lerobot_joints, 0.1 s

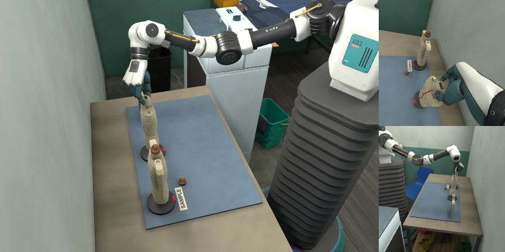R joints 56 41 54 56 -95 -35, 554 -500 299, -9 17 -98, 92 38 -2, 14, tips 15 26 124, 15 66 125, 7 45 63, -10 43 55, -22 42 51. Torso joints 457. Base. Camera 1062 234 979, -52 -52 -68, -71 70 0
{"j1.pos": 56.4, "j2.pos": 40.8, "j3.pos": 54.5, "j4.pos": 56.1, "j5.pos": -95.0, "j6.pos": -34.8, "grip.pos": 15, "thumb_x.pos": 14.6, "thumb_y.pos": 26.4, "thumb_z.pos": 124.0, "index_x.pos": 15.1, "index_y.pos": 66.3, "index_z.pos": 125.3, "middle_x.pos": 6.6, "middle_y.pos": 44.7, "middle_z.pos": 62.9, "ring_x.pos": -9.9, "ring_y.pos": 43.3, "ring_z.pos": 55.4, "little_x.pos": -21.8, "little_y.pos": 41.7, "little_z.pos": 50.8, "t1.pos": 456.9, "forward.pos": 0.0, "left.pos": 0.0, "turn_left.pos": 0.0}

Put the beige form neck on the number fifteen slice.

{"j1.pos": 56.2, "j2.pos": 40.7, "j3.pos": 54.2, "j4.pos": 56.1, "j5.pos": -94.7, "j6.pos": -35.1, "grip.pos": 0, "thumb_x.pos": 15.4, "thumb_y.pos": 40.3, "thumb_z.pos": 120.2, "index_x.pos": 17.0, "index_y.pos": 53.1, "index_z.pos": 122.0, "middle_x.pos": 6.6, "middle_y.pos": 44.5, "middle_z.pos": 63.3, "ring_x.pos": -10.1, "ring_y.pos": 43.5, "ring_z.pos": 55.2, "little_x.pos": -21.3, "little_y.pos": 41.2, "little_z.pos": 51.6, "t1.pos": 456.9, "forward.pos": 0.0, "left.pos": 0.0, "turn_left.pos": 0.0}
